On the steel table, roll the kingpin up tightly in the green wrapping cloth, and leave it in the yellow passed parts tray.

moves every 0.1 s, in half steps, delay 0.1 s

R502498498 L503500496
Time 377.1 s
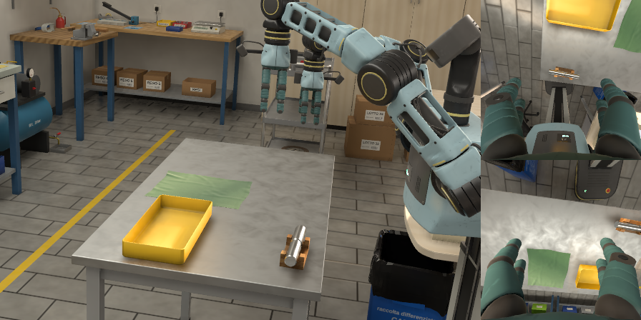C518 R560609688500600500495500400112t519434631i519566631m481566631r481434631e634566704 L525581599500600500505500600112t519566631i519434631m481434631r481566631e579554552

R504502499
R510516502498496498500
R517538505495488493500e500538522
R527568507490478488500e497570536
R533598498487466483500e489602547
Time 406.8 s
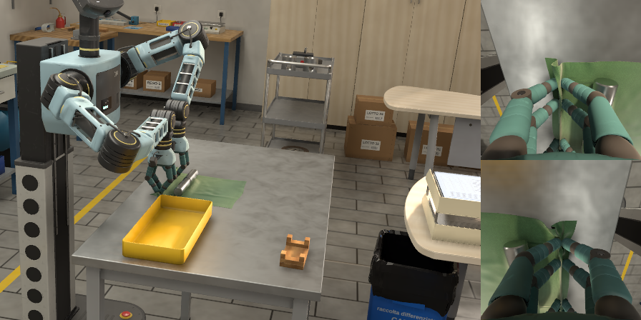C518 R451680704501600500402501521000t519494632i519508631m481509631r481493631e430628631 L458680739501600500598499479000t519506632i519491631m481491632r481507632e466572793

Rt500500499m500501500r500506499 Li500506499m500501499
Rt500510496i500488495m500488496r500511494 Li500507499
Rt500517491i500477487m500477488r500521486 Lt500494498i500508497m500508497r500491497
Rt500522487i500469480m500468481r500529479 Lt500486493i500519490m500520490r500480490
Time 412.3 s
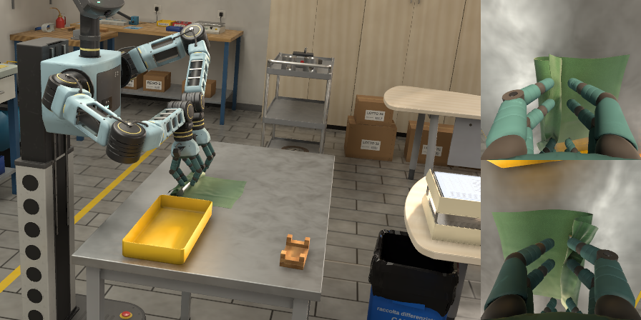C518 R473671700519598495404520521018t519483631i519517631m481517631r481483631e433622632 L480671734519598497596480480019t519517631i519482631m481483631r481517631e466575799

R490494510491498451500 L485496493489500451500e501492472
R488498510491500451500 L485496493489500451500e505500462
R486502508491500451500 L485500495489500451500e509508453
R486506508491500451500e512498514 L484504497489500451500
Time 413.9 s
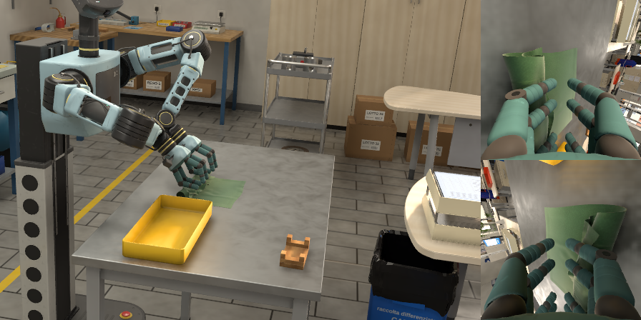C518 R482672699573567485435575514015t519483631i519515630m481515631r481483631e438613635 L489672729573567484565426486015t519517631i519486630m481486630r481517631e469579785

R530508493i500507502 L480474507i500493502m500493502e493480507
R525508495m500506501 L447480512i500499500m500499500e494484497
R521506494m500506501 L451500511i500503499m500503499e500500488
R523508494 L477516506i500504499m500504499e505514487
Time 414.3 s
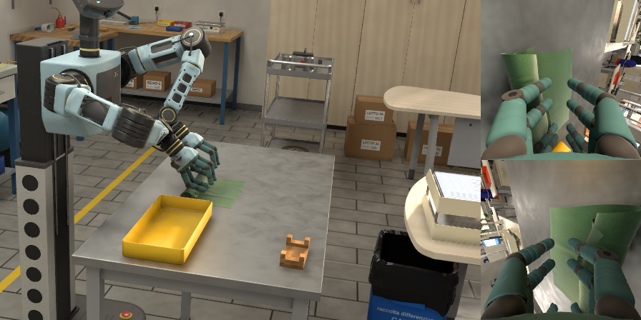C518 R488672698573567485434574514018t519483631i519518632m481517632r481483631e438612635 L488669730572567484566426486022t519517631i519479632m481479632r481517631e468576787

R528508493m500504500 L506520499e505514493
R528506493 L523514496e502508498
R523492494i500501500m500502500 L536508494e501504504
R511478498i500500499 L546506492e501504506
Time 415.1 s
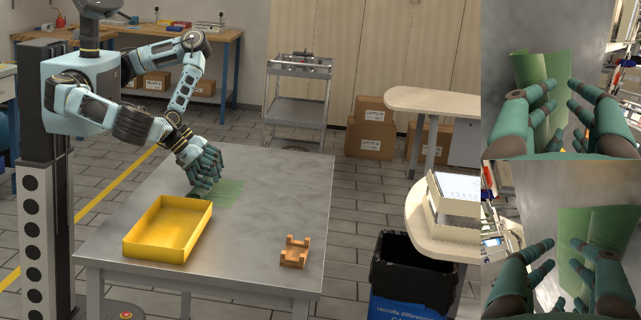C518 R490669698573567485435575514021t519483631i519520632m481520632r481483631e438611634 L494671728573567485566426486015t519517631i519486630m481486630r481517631e468578787

R511520498 L559510491m500494502e510534520
R536514493i500499500 L557506490i500494502m500494502e510534522
R551510489 L544492494i500494502m500494502
R555506488m500501501 L525478499498500498500
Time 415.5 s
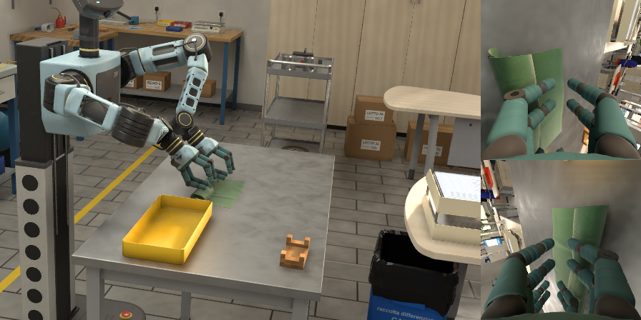C518 R489671698573566485435575514017t519483631i519516631m481516630r481483631e438612634 L503672726572568485566426486017t519517631i519484631m481484631r481517631e470583790

R557506488 L487472506i500497500
R557506488i500503501m500504502 L455476510i500502499m500501499
R555506490500500500500i500504501e508494512 L456496508i500503499m500503499
R555506490i500504501m500505501 L481514505
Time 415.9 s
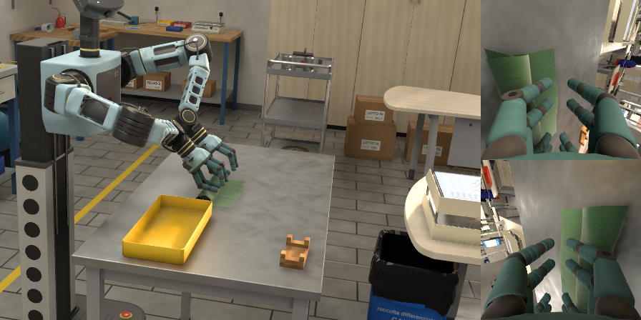C518 R498672696573567485435574514015t519483631i519515630m481514630r481483631e438612635 L504669726572567484566426486021t519517631i519480632m481480632r481517631e470582793

R557508488i500504501 L514520499e504512489
R557506488m500504501 L540516493e503506486
R543490490i500503501 L550510491e502506490
R521476494 L555506488e503510494
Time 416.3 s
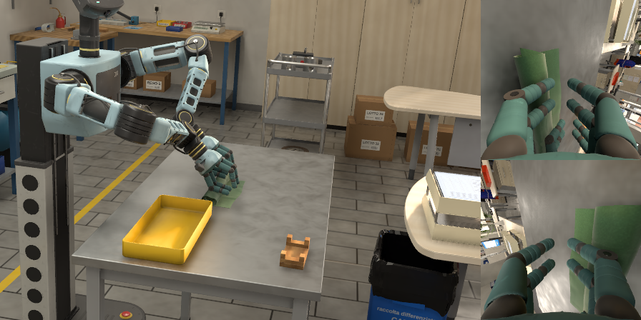C518 R507672694572567485434574514018t519483631i519517631m481517631r481483631e439610636 L504671727573567484565425486017t519517631i519484631m481484631r481517631e470583792

R479470504i500501500 L555506488e506522501
R445474512i500499499m500499499 L555506488i500496501m500497501e507532503
R449494511i500498499m500498499 L557508490m500496501e507532503
R477514506 L557508490i500495502
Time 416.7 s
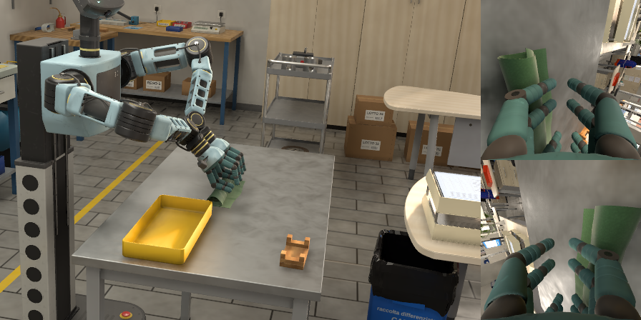C518 R506669694573567485434574514020t519483631i519519632m481519632r481483631e439609635 L513671724572567485566426486015t519517631i519486630m481485630r481517631e471586792

R507520497 L553506490i500495502m500495501
R523514496 L544506492m500496501
R521506496 L529506495i500496501m500496501
hold
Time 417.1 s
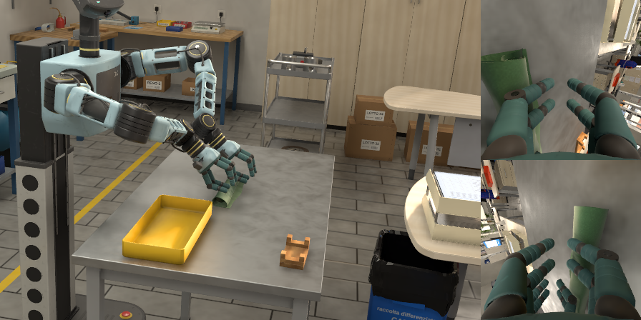C518 R505671695573567485435575514017t519483631i519517631m481516631r481483631e439610635 L521672723572567485566426486018t519517631i519483632m481483631r481517631e471589791

L506504499
Ri500501501m500502501
R500500500 Lm500499500
Ri500502501m500503501 Li500500499
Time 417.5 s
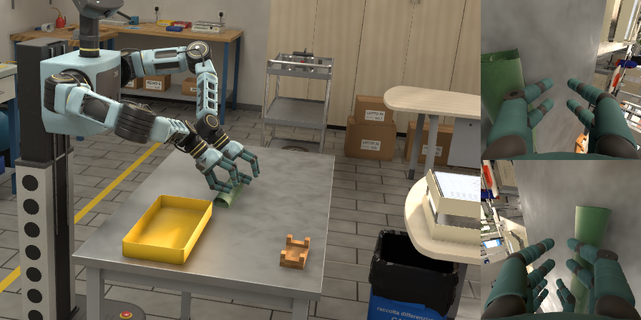C518 R507671694573567485435574514016t519483631i519516631m481515631r481483631e439610636 L523672722572568484566426486020t519517631i519481632m481481632r481517631e472589791

R504502499 L502496502m500501500
R513504498 L503480507
R521506496i500503501m500504501 L481472515e496496530
R532506494 L438470525i500501500e495498548
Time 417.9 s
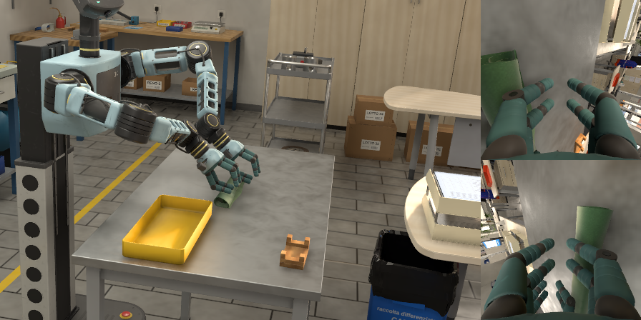C518 R508671694573567485435574514016t519483631i519516631m481516631r481483631e439610636 L524671723572567484566426486019t519517631i519481631m481482632r481517631e471589792

R536506493 L423486528m500501499e496502544
R540506491i500505501m500505501 L448506519e499508518
R542506492 L487518506i500501500
R545508490i500505501m500505501 L517518497
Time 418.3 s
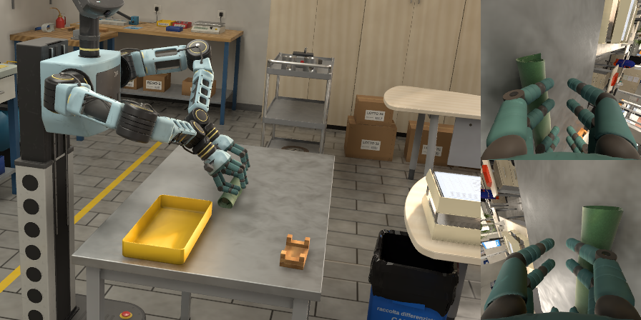C518 R514671693573567485434574514016t519483631i519516631m481516631r481483631e440610637 L514669727573567484565425486019t519517631i519482631m481483631r481517631e471589798

R538498491i500505501m500505501 L532510492
R525484495 L540506493m500499501
R514468501502500502500 L542506492i500497501
R504456509502500511500i500499500m500501500 L542506492m500497501
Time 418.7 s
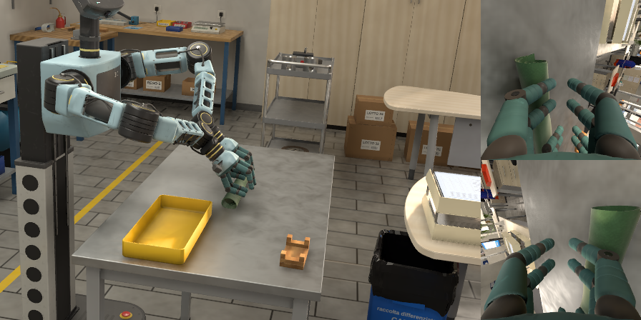C518 R519671692572567485434574514020t519483631i519520632m481519631r481483631e441610638 L520671725573567484565426486015t519517631i519486630m481485630r481517631e471590797

R497458518504502523500m500498499e510468514 L538506493i500496501m500496501
R493470527506502534500i500497499e514470523 L534506494i500495502m500496502
R492482533508502542500m500497500e518478534 L527506495i500494502m500495502
R489488537510500547500e521484541 L519506497m500495502
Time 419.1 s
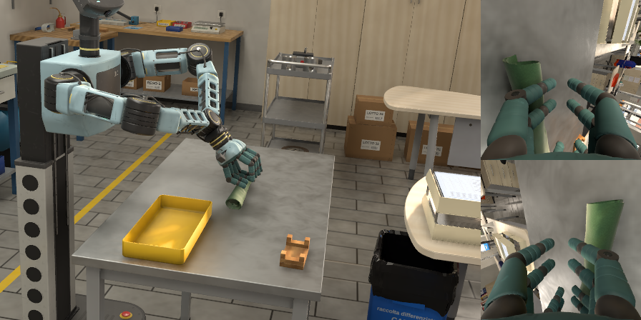C518 R519665694563576486425564516019t519483631i519518631m481519631r481483631e442606640 L526671724573567484565426486016t519517631i519485631m481485630r481517631e472591795

R490492533509500540500 L513504498i500494501m500494502
R492494523507500526500
Li500494501m500494501
hold
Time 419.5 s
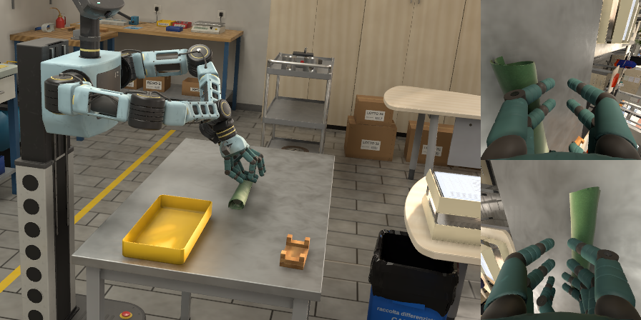C518 R518664699546588490414547519018t519483631i519517631m481517631r481483631e445604645 L528671724572567484566426486017t519517631i519483631m481484631r481517631e472592794

hold
Lm500495501
Rt500494500i500506500m500506500r500494500
R497500504500498508500t500484500i500516500m500516500r500484500
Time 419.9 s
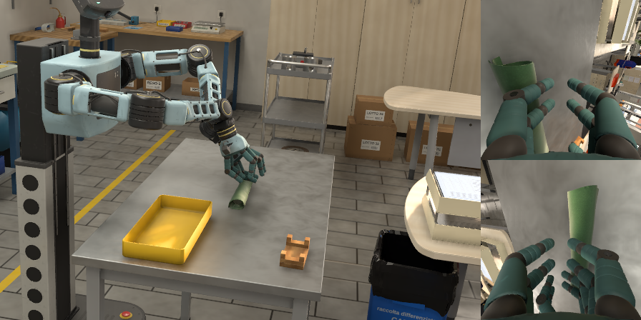C518 R517664699545589490414546519018t519483631i519517631m481517631r481483631e445604646 L528671724573567484566426486019t519517631i519482631m481483631r481517631e472592794

R496502509503498517500i500515500
R497502516505498527500
R496504520506498534500
R496504524507496538500 Li500497501
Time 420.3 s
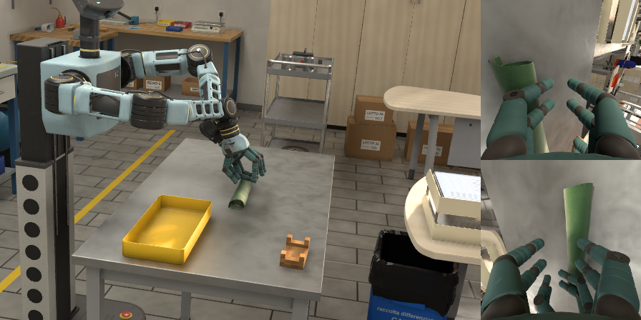C518 R517665701536593492409537519048t519468631i519532631m481532631r481468631e446604648 L528671724573567484566426486019t519517631i519482631m481483631r481517631e472592794

R495506526507496540500
R495510526509496540500
R493516525509496540500
R494530521508496534500 Lm500495500
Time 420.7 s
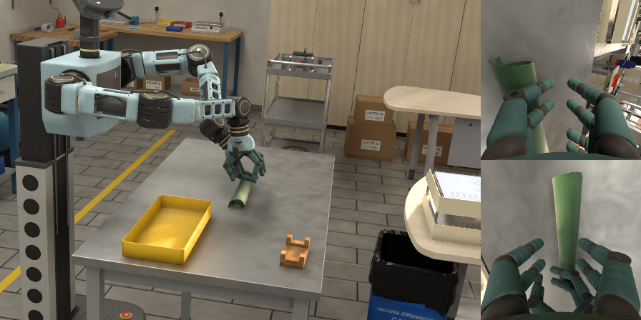C518 R516666705515599497403515518050t519467631i519533631m481533631r481467631e449606657 L528671724572567484566426486019t519517631i519482631m481483631r481517631e472592794

R493542517505496525500
R494554511503498515500
R497556506 Li500498500m500495501
R498552502500500502500
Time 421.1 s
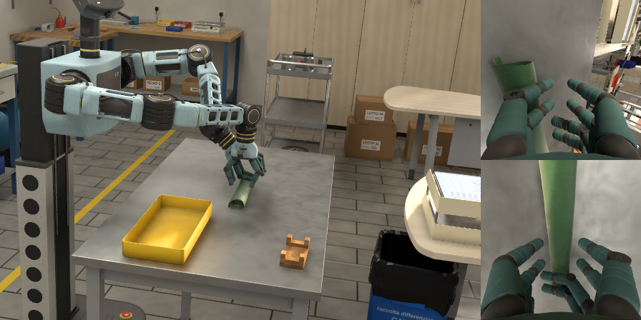C518 R515673708501600500401501517050t519467631i519533631m481533631r481467631e450609667 L528671724572567484566426486019t519517631i519482631m481483630r481517631e472592794

R498542500
R498528500
Lm500495502
Li500498501
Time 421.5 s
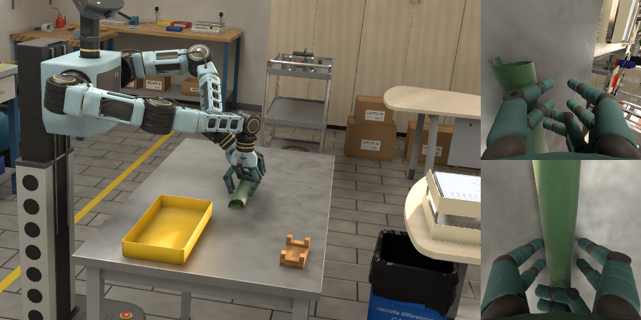C518 R515680708500600500401500517050t519467631i519533631m481533631r481467631e450613670 L528671724572567484566426486018t519517631i519482631m481483630r481517631e472592794

hold
hold
Rt500505500i500495500m500495500r500505500
R500498498 Li500499500
Rt500505500i500495500m500495500r500505500
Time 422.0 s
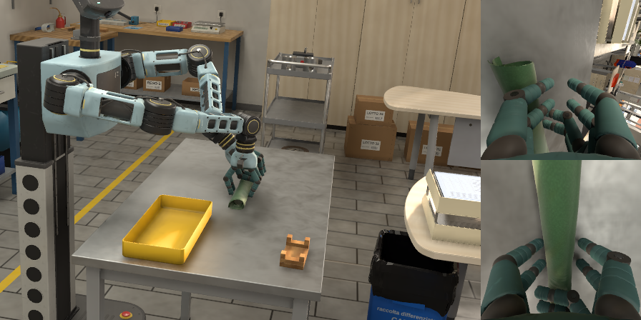C518 R515680708500600500401500517046t519469631i519531631m481531631r481469631e450613670 L528671724572567484566426486018t519517631i519482631m481483631r481517631e472592794

R500498498t500505500i500495500m500494500r500505500
R500498498t500505500i500495500m500494500r500505500
Rt500505500i500495500m500494500r500505500
R498498500t500505500i500495500m500494500r500505500
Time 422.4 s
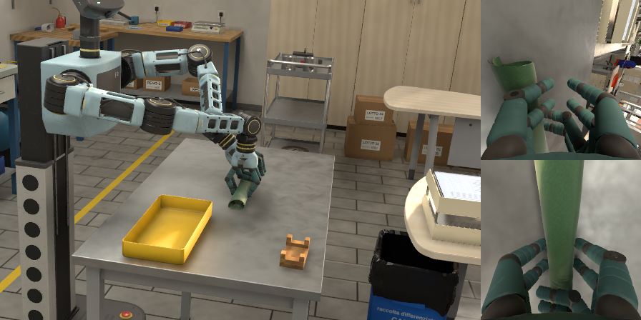C518 R516680708500600500401500517034t519476631i519526631m481525632r481474631e450613671 L528671724572567484566426486018t519517631i519483631m481483631r481517631e472592794

Rt500505500i500495500m500494499r500505500 L498502500
Rt500505500i500495500m500493499r500505500 L498486500
Rt500506500i500495500m500493499r500505500 L498466502e496474501
Rt500501499i500494499m500497499r500506499 L495438507502500502500
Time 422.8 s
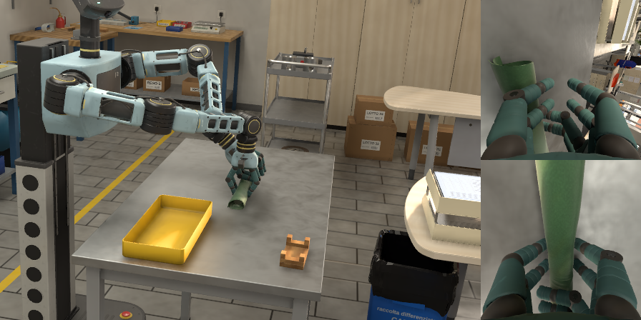C518 R516680708500600500401500517029t519478632i519523632m481524632r481478632e450613671 L528671724572567484566426486019t519517631i519482631m481481632r481517631e472592794

R496496499t500501499i500498499m500498499r500506499 L491418515501500504500i500501500m500501499
R496482499r500507499 L481416535503498515500m500504499
R496464499t500512496i500483494m500482494r500516494 L473426558506500523500
R496442499t500505500i500493499m500493499r500502499 L463440577506500532500
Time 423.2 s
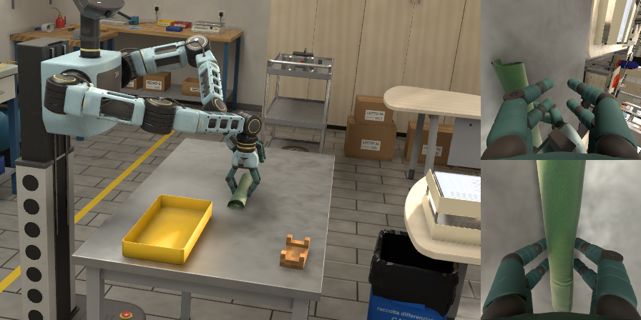C518 R516679707500600500401500517030t519478631i519524632m481525632r481478632e450613671 L527659727570570485569429486018t519517631i519483631m481481632r481517631e470584798

R493424495t500505499i500492498m500491498r500509497 L457452588507500536500e464476593
R483412483502502500500t500515495i500476491m500476491r500525490 L452458593507500538500e463488591
R472420464502506500500t500523489i500466482m500466482r500537480 L454464591507500538500e462494582
R459442435500510500500t500524487i500466479m500466479r500535478 L461472578508500534500e467498567
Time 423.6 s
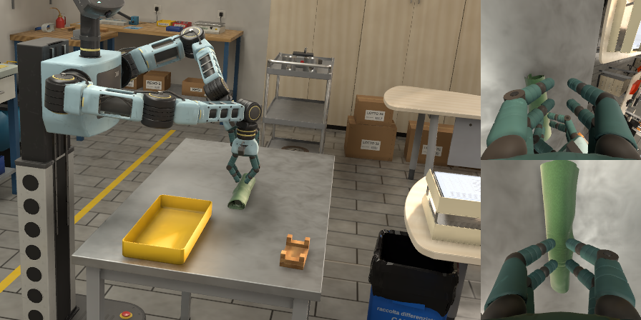C518 R515667706500600500402500517005t519488629i519510628m481510628r481493627e450608667 L520651741555583488581444483018t519517631i519483631m481483631r481517631e464578812

R446462410500514502500t500496504i500507506m500505505r500494505 L468478563507500530500e472500550
R436482396500516502500i500507507m500504505r500494506 L476486540
R448492421t500497504i500506506r500495505
Rt500501501i500500502m500499501r500500502 L493496507501500504500
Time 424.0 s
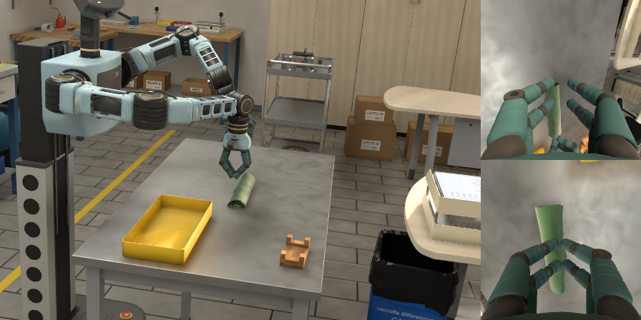C518 R507661693501600500403501525003t519489630i519508630m481510630r481493630e446604649 L515648751543590491588456482018t519517631i519483631m481483631r481517631e459578822

Rt500504500i500496500m500496500r500504500
R495502495t500504500i500495500m500495500r500504500
Rt500504500m500496500
Rt500502499i500495498m500495498r500505498
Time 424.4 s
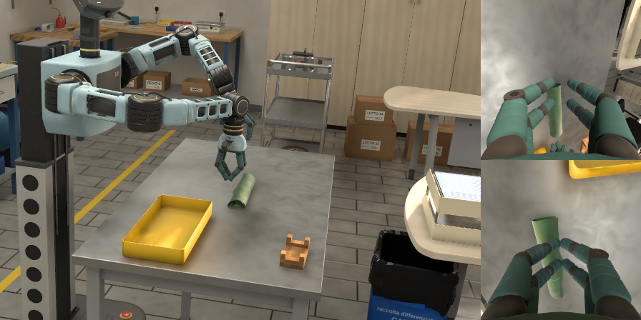C518 R505661690500600500403500526000t519492631i519506631m481508631r481494631e444604643 L515648752541591491589458481018t519517631i519483631m481483631r481517631e458578823

Rt500510495i500484492m500484492r500516492
R499500504t500507497i500488494m500488494r500512494
R506502513500498500500t500494500i500503499m500503499r500497499
R512506525500496500500t500477501i500523501m500522501r500477501
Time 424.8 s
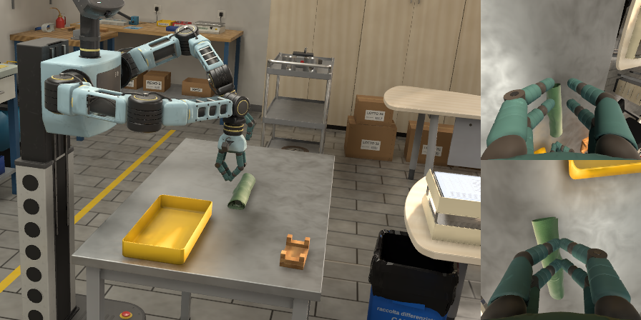C518 R505661690500600500403500526000t519493630i519505631m481507631r481495631e444604643 L515648752541591491589458481018t519517631i519483631m481483631r481517631e458578823

R516510534t500474501i500532500m500531500r500468500
R519512538500494498500t500476500
R521512541m500515499
R521512541500494498500
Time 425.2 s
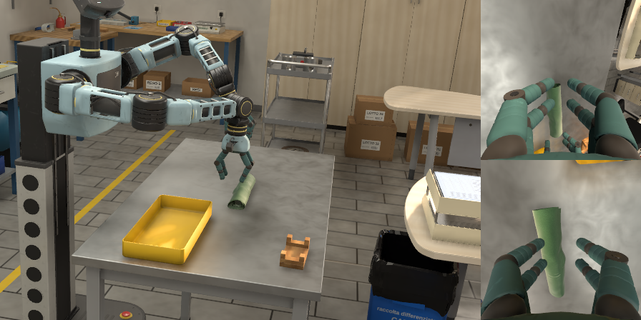C518 R508663695500600500403500524050t519466631i519533631m481534631r481467631e446605649 L515648752541591491589458481018t519517631i519483631m481483631r481517631e458578823

R521510541500494500500m500502500
R519512538500494500500i500501500
R520514536
R516516534500496498500
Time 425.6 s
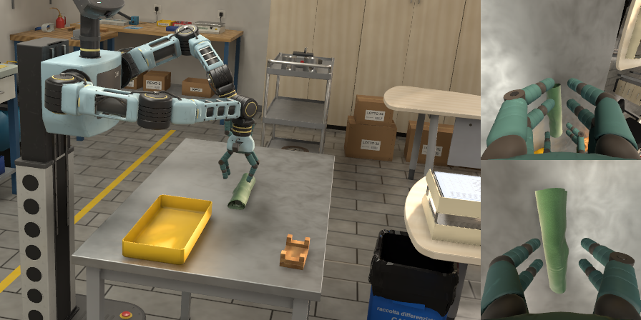C518 R512665702499600500402499521058t519463631i519537631m481537631r481463631e449606657 L515648752541591491589458481018t519517631i519483631m481483631r481517631e458578823

R513518529500496498500
R510522522
R507524516
R506524511500498498500
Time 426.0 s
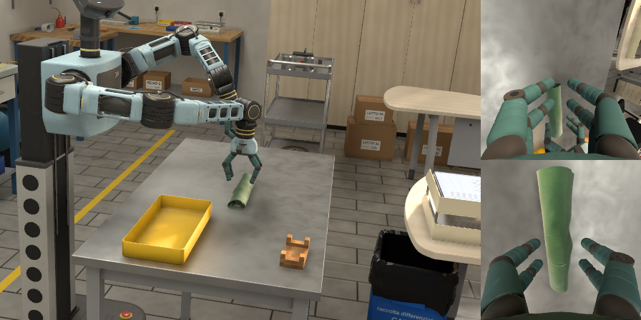C518 R515669706500600500402500519058t519463631i519537631m481537631r481463631e450607665 L515648752541591491589458481018t519517631i519483631m481483631r481517631e458578823

R503524505
R500524502
R498524500
R496522499
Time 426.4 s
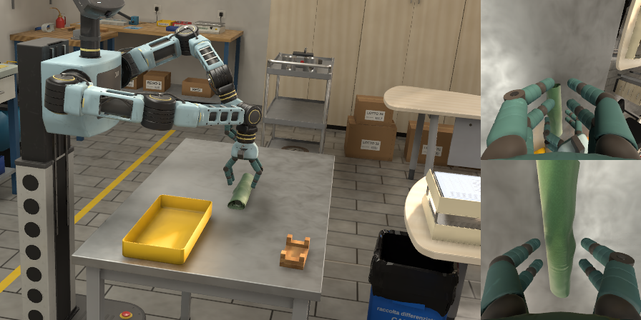C518 R516673708500600500402500518058t519463631i519537631m481537631r481463631e450609668 L515648752541591491589458481018t519517631i519483631m481483631r481517631e458578823

R496522499
R496522499
R496520499
R496520499
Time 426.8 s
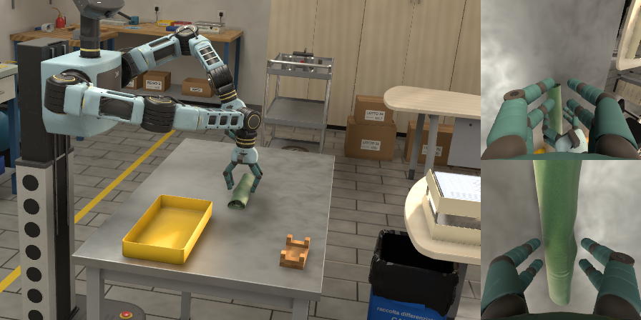C518 R516677708500600500402500518058t519463631i519537631m481537631r481463631e450611669 L515648752541591491589458481018t519517631i519483631m481483631r481517631e458578823

R496518497
R496514497
R496508497
hold
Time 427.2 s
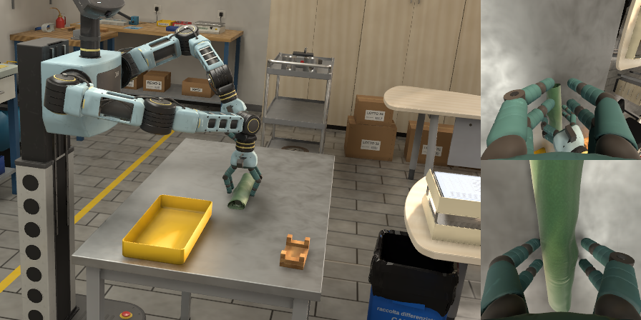C518 R515679708500600500402500518058t519463631i519537631m481537631r481463631e450613669 L515648752541591491589458481018t519517631i519483631m481483631r481517631e458578823

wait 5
R496498497
hold
hold
hold
R498498498500496500500t500505500i500495500m500495500r500505500
R500498498500494500500
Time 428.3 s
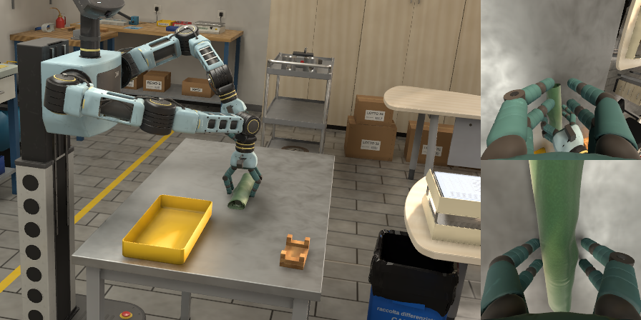C518 R515680707500600500402500518058t519463631i519537631m481537631r481463631e449613669 L515648752541591491589458481018t519517631i519483631m481483631r481517631e458578823

R502498498500492500500t500505500i500495500m500495500r500505500
R504500499500492500500t500505500i500495500m500495500r500505500
Rt500505500i500495500m500495500r500505500
Rt500505500i500495500m500495500r500505500
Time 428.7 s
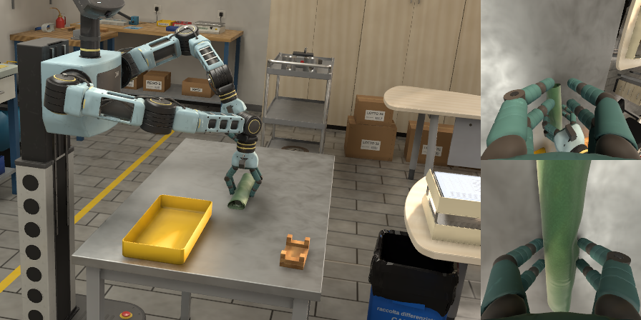C518 R516680707500600500401500514046t519469631i519531631m481531631r481468631e450613671 L515648752541591491589458481018t519517631i519483631m481483631r481517631e458578823

Rt500505500i500495500m500495500r500505500
Rt500505500i500495500m500495500r500505500
Rt500505500i500495500m500495500r500505500
Rt500505500i500495500m500495500r500505500
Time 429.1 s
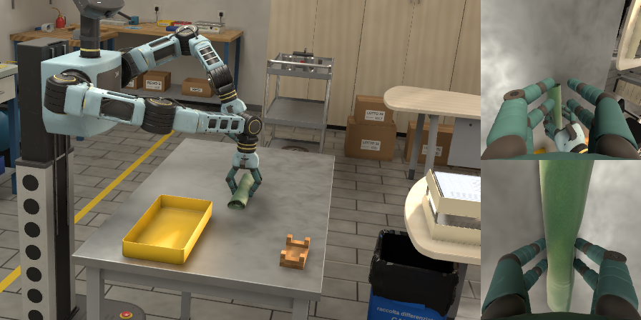C518 R517680707500600500401500513034t519475631i519526631m481526631r481474631e450613671 L515648752541591491589458481018t519517631i519483631m481483631r481517631e458578823

Rt500505500i500495500m500495500r500505500
Rt500505500i500495500m500495500r500505500
Rt500505500i500495500m500494500r500505500
Rt500506500i500494500r500506500
